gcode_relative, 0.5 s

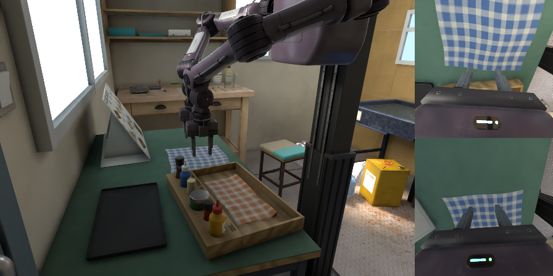R 392 -272 69, 0 0 -100, -100 7 0, 50. L 404 -75 69, 0 0 -100, -100 7 0, 50. Base. Camera 639 804 460, -26 -90 -35, -96 28 0

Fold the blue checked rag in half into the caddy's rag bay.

T1 G91 G1 X-0.5 Y-0.5 Z-50.3
T2 G91 G1 X-0.5 Y-0.7 Z-50.1
